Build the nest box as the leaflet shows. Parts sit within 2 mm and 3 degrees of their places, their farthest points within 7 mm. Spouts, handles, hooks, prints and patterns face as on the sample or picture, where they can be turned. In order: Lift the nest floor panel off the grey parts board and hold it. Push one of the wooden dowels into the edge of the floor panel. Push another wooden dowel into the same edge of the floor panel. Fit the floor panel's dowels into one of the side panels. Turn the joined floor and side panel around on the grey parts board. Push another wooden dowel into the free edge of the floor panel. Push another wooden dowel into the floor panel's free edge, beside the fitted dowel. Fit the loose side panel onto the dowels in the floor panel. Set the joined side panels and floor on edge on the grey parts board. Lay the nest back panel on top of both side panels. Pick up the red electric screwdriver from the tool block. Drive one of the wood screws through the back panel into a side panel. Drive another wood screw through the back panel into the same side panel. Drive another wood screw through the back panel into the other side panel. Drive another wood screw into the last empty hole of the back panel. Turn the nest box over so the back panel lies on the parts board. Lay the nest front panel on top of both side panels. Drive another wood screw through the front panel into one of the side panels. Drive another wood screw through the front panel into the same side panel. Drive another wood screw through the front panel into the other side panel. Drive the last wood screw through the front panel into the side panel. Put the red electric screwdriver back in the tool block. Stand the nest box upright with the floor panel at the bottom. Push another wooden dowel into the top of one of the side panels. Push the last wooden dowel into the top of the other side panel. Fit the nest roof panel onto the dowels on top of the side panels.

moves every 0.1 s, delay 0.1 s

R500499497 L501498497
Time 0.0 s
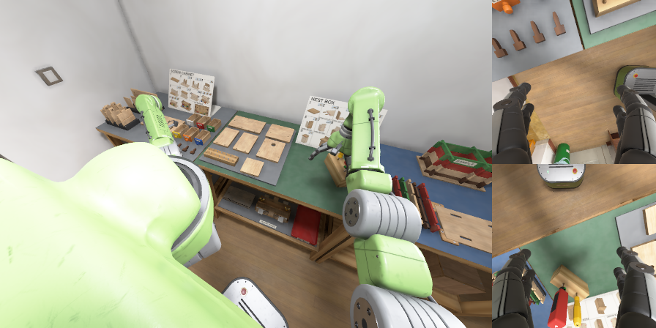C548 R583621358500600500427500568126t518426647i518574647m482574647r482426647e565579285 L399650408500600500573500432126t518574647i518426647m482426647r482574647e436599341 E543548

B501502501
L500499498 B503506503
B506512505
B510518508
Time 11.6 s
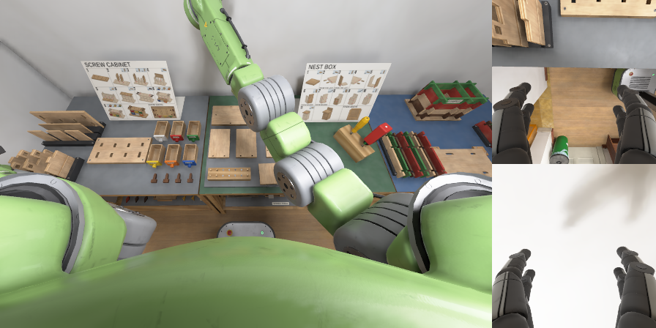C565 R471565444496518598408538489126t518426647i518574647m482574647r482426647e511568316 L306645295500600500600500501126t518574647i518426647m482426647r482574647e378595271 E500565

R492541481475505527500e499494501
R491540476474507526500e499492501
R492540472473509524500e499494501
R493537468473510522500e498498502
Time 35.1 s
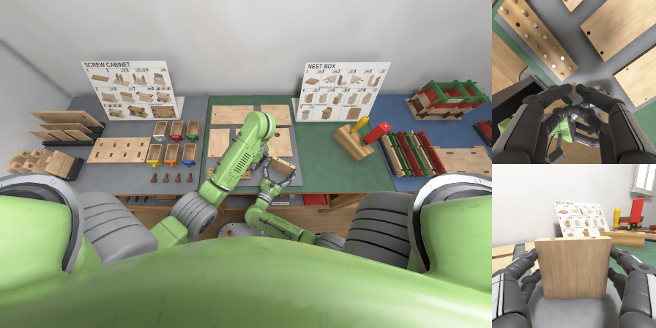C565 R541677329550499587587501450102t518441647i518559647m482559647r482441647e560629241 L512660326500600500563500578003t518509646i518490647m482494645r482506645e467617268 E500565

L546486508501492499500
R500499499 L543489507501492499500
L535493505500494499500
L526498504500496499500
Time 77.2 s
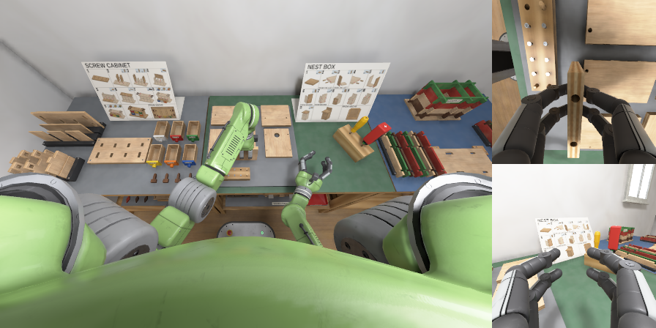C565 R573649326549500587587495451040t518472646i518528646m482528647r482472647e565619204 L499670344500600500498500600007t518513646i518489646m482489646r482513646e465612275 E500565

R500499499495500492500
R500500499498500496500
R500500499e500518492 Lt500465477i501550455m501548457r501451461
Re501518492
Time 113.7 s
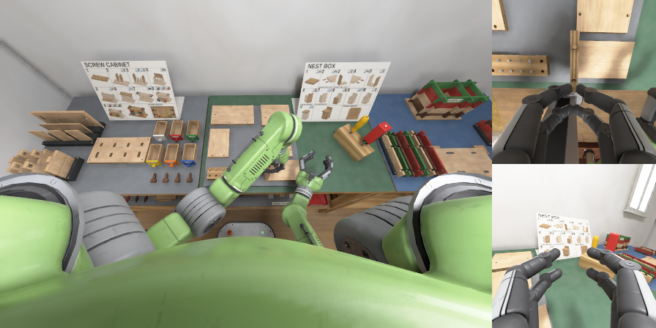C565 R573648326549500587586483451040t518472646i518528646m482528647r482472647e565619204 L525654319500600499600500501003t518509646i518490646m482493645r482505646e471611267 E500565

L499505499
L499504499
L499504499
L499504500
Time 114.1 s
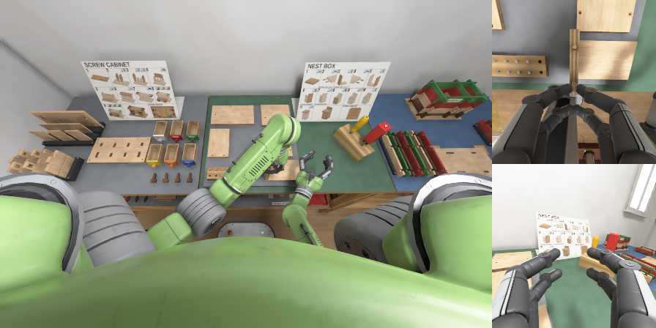C565 R573648326549500587586483451040t518472646i518528646m482528647r482472647e565619204 L525657319500600500600500501003t518509646i518490646m482493645r482505646e471612267 E500565

L499503500
L499503500
hold
hold
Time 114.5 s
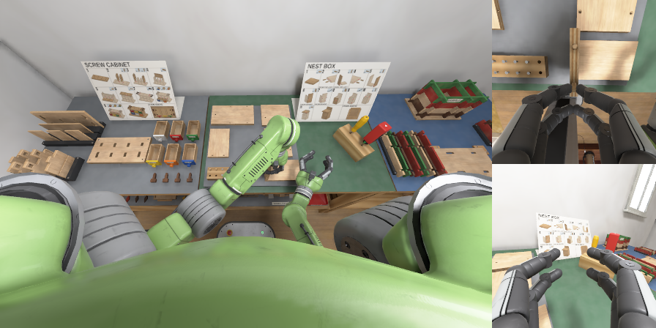C565 R573648326549500587586483451040t518472646i518528646m482528647r482472647e565619204 L525658319500600500600500501003t518509646i518490646m482493645r482505646e471613267 E500565

hold
hold
hold
Lt500496499i500506498m500506498r500495498
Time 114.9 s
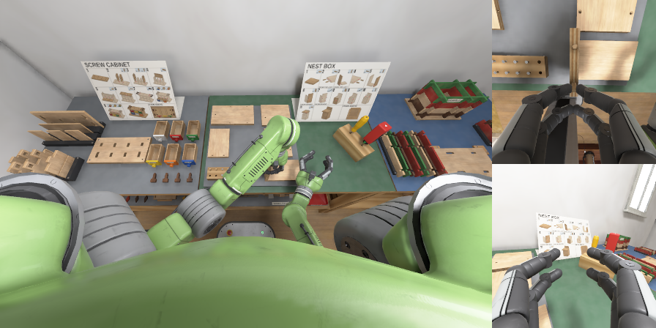C565 R573648326549500587586483451040t518472646i518528646m482528647r482472647e565619204 L525658319500600500600500501003t518509646i518490646m482493645r482505646e471613267 E500565

Lt500499500i500501500m500501500r500499500
Lt500501500i500499500m500499500r500501500
Lt500501500i500499500m500499500r500501500
Lt500502500i500498500m500498500r500502500
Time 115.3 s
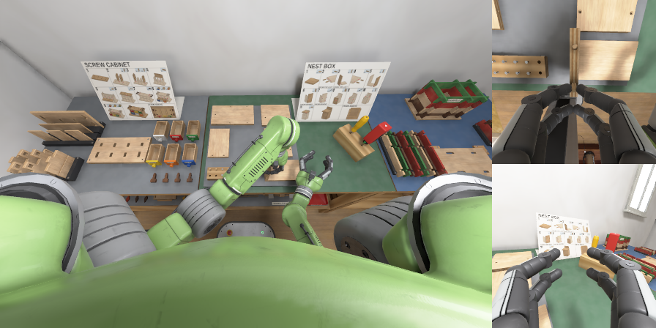C565 R573648326549500587586483451040t518472646i518528646m482528647r482472647e565619204 L525658319500600500600500501006t518510646i518489646m482492646r482506646e471613267 E500565

Lt500503500i500498500m500497500r500503500
Lt500503500i500497500
Li500498500m500496500r500506500
Lm500496500r500506500
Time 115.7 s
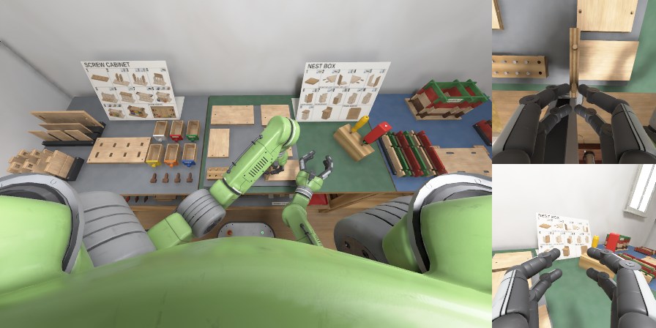C565 R573648326549500587586483451040t518472646i518528646m482528647r482472647e565619204 L525658319500600500600500501011t518514646i518486646m482489646r482509646e471613267 E500565

Lt500501500
L500499499
L500497499
L499495499
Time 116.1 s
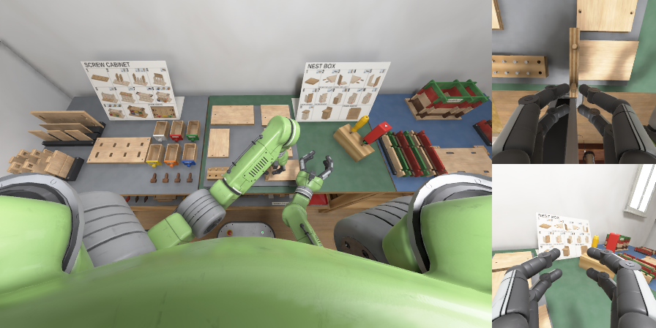C565 R573648326549500587586483451040t518472646i518528646m482528647r482472647e565619204 L525658319500600500600500501013t518515646i518486647m482486646r482514646e471613267 E500565

L498491499
L499488500
L499489500501500500500
L499492499
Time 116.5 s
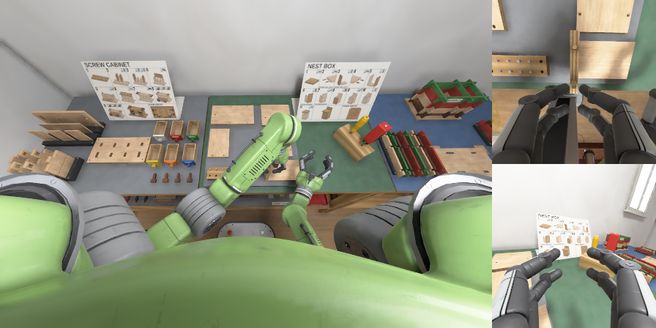C565 R573648326549500587586483451040t518472646i518528646m482528647r482472647e565619204 L525654319500600500600500501013t518515646i518486647m482486646r482514646e471611267 E500565

hold
hold
Lt500499500i500501500
Lt500495500i500505500m500504500r500496500
L500500500
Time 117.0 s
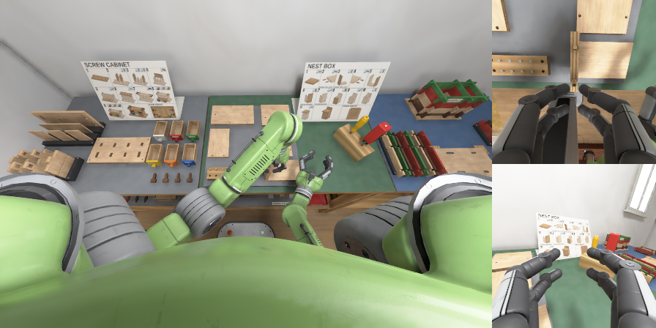C565 R573648326549500587586483451040t518472646i518528646m482528647r482472647e565619204 L525653318500600500600500501012t518514646i518486647m482486646r482514646e471610267 E500565

Lt500495500i500505500r500496500
L499501500t500495500i500505500m500504500r500496500
L499502500499500500500t500495500i500505500m500504500r500496500
L499504500t500496500i500505500r500496500
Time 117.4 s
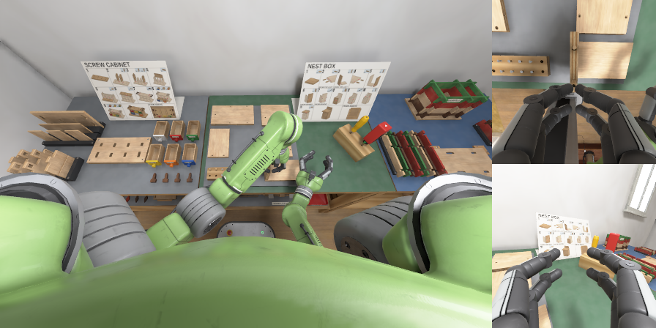C565 R573648326549500587586483451040t518472646i518528646m482528647r482472647e565619204 L525653319500600500600500501000t518508647i518492647m482490646r482510646e471610267 E500565

L499506499m500504500r500495500
L499508499t500499499i500502499m500500501r500499500
L499509499t500493497i500510495m500508497r500492496
L499511499m500508496
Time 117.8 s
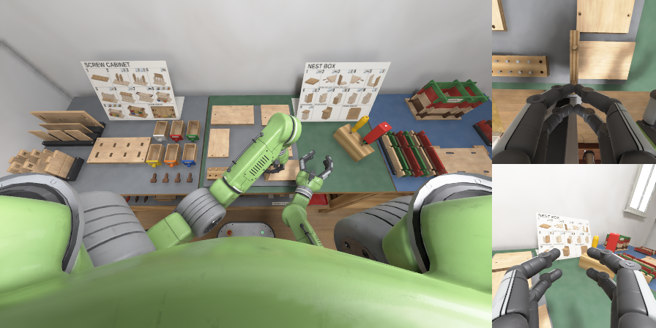C565 R573648326549500587586483451040t518472646i518528646m482528647r482472647e565619204 L525655319500600500600500501000t518506647i518494647m482492647r482507647e471612267 E500565

L499513499r500492496
L499514499t500494497i500511496m500509496r500492496
L499516499t501493497i500512495m500510496r500490496
L498517499t501495498i500510497m500507497r500493497
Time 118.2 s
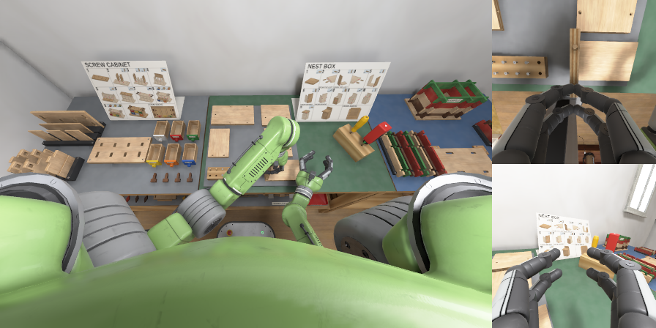C565 R573648326549500587586483451040t518472646i518528646m482528647r482472647e565619204 L525659319500600501600500501000t518505646i518494646m482494646r482506646e471614268 E500565

L498518498
L497519498
L497521498
hold
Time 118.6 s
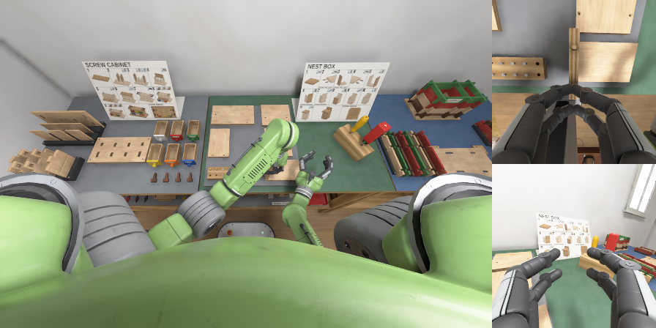C565 R573648326549500587586483451040t518472646i518528646m482528647r482472647e565619205 L525660320501600503600499501000t519502644i518493646m482494646r482506646e471615268 E500565

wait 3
Lt500499501i500507498m500503499r500497499
L496517498496500501500t500499500i500501500m500501500r500499500
L496514499t500501500i500499500m500499500r500501500
L497510499497500501500t500502500i500499500m500498499r500502499
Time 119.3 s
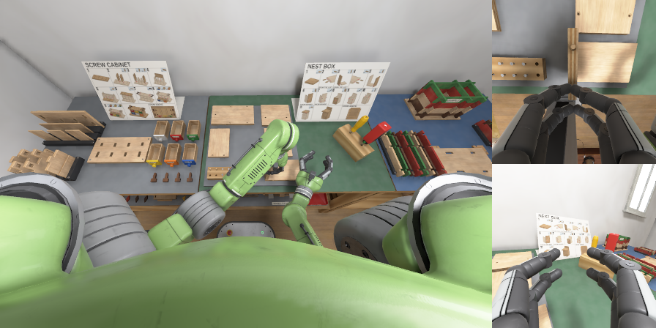C565 R573648326549500587586483451040t518472646i518528646m482528647r482472647e565619205 L526660320501600503600499501000t519501643i518490647m482493646r482506646e470616267 E500565

L497505499498500501500t500503501i500498501m500498500r500502500
L497499500t500504501i500497501m500497500r500503500
L496493502499500500500t500514503i500492499m500492500r500509500
L495488504500500499500t500524504i500488499m500486501r500514501
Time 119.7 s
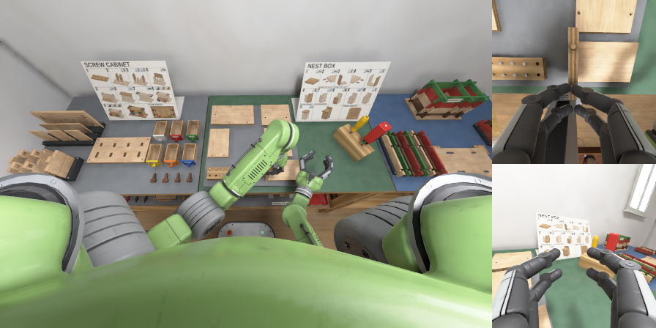C565 R573648326549500587586483451040t518472646i518528646m482528647r482472647e564619204 L525660319501600502600499501000t519503643i518487648m482491646r482508646e470615266 E500565

L492488508t500523503i500485499m500482500r500518500
L488490512t500520501i500483499m500480500r500520500
L484493517t500517500i500482500m500480500r500520500
L480496520501500500500t500517500i500482500m500481500r500520500
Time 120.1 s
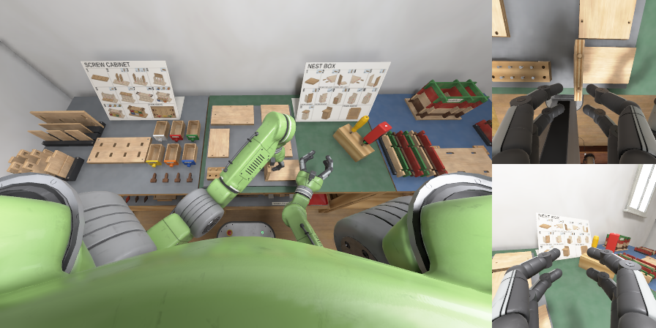C565 R573648326549500587586483451040t518472646i518528646m482528647r482472647e565619204 L522655323502600502600498501039t519528646i518473647m482474647r482526646e470612268 E500565

L478499523t500518500i500481500m500481500r500519500
L477502524500500500500t500518500i500481500m500481500r500519500
L476505524t500518500i500481500m500481500r500519500
L476507523t500516501i500481500m500481500r500519500
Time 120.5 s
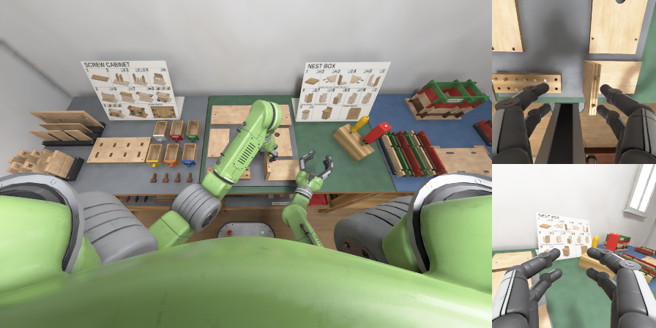C565 R573648326549500587586483451040t518472646i518528646m482528647r482472647e565619204 L513654332502600502600498501083t519550647i518451647m482451647r482549647e468611271 E500565

L477509523500500501500t500519500i500482500m500481500r500519500
L478510522t500513500
L478511522
L478511522t500501500
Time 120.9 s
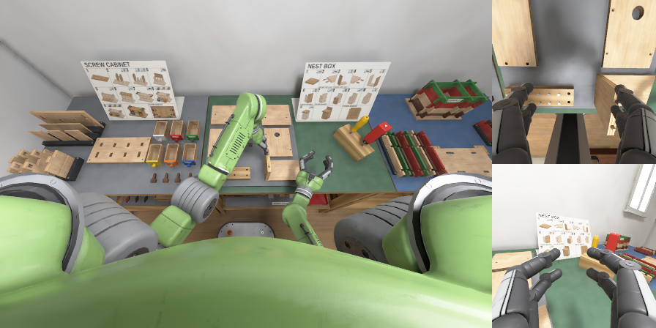C565 R573648326549500587586483451040t518472646i518528646m482528647r482472647e565619204 L503658342501600501600499501126t519573647i518428647m482428647r482572647e466612276 E500565

L478512521
L478512522
L478512522
L478511521500500500500
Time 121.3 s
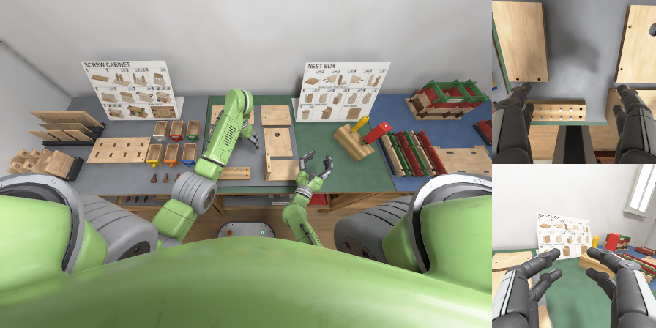C565 R573648326549500587586483451040t518472646i518528646m482528647r482472647e565619203 L493664352501600501600499501126t519574647i518427647m482426647r482574647e464613281 E500565

L478511521
L479511522
L478512522
L478511521
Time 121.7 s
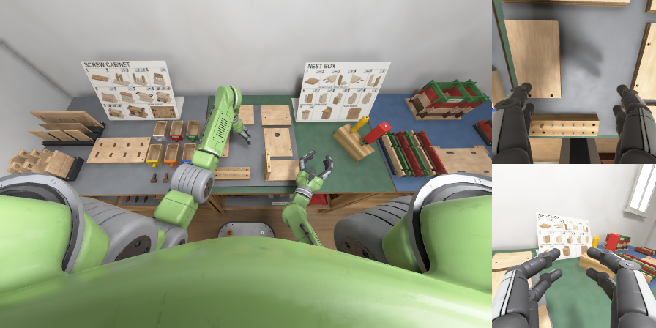C565 R573648326549500587586483451040t518472646i518528646m482528647r482472647e565619203 L484669362501600500600499501126t519574647i518427647m482426647r482574647e462613288 E500565

L478511521500499501500
L479511521
L479511521
L479511521
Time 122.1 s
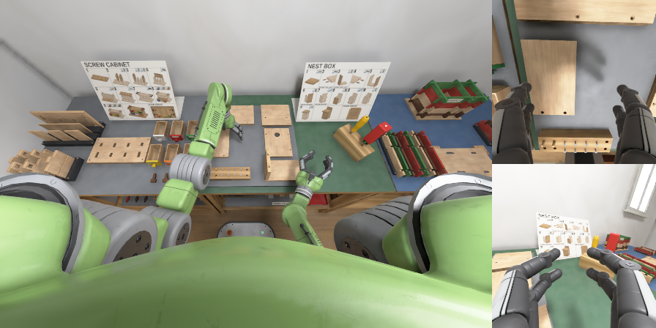C565 R573648326549500587586483451040t518472646i518528646m482528647r482472647e565619203 L475674372500600500600500501126t519574647i518427647m482426647r482574647e460612296 E500565

L480511519
L482511517
L486511514
L489510510
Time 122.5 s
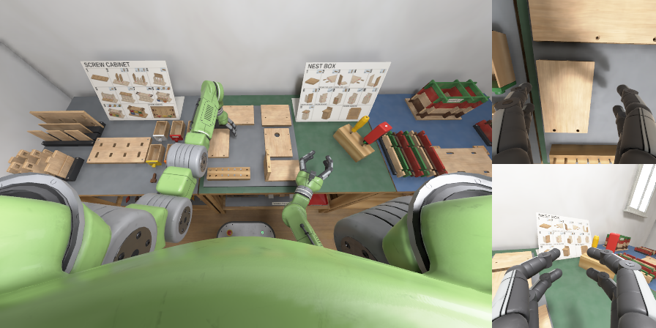C565 R573648325549500587586483451040t518472646i518528646m482528647r482472647e565619203 L466680381500600499600500502126t519574647i518427647m482426647r482574647e457610305 E500565

L493509506500500500500
L496507503
L499505500
L499502499
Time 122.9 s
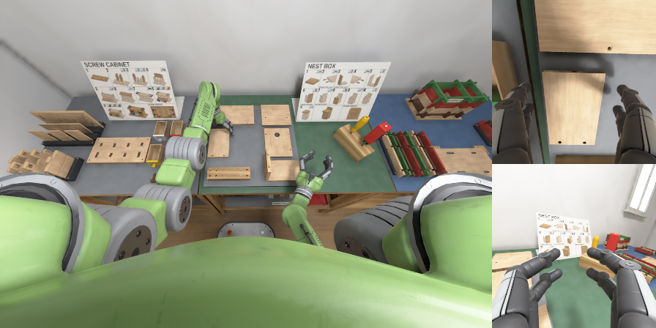C565 R573648325549500587586483451040t518472646i518528646m482528647r482472647e565619203 L463684384500600499600500502126t519574647i518427647m482426647r482574647e456608309 E500565

L500501499
L500500499
hold
hold
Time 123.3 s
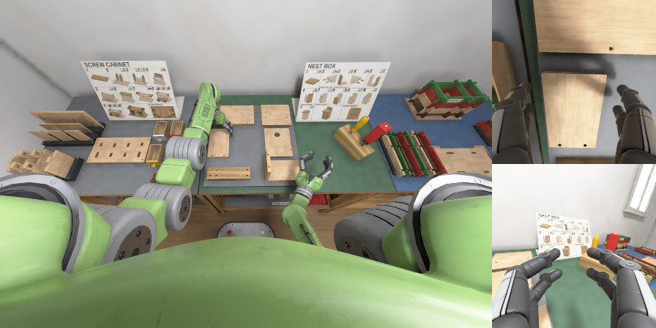C565 R573648325549500587586483451040t518472646i518528646m482528647r482472647e565619203 L463685384500600499600500501126t519574647i518427647m482426647r482574647e456609309 E500565

hold
hold
hold
L500499498
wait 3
L499503499t500496501i500505502m500506502r500494502
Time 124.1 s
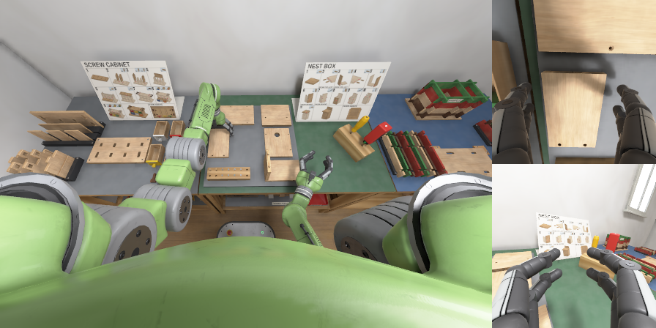C565 R573648325549500587586483451040t518472646i518528646m482528647r482472647e565619203 L463685384500600500600500501126t519574647i518427647m482426647r482574647e456609309 E500565

L499508498t500482505i500527506m500528506r500472506
L499511498501500500500t500496501i500506502m500507502r500493502
L499511498t500482503i500528503m500528503r500472503
L500510498t500481502i500531501m500530501r500470501
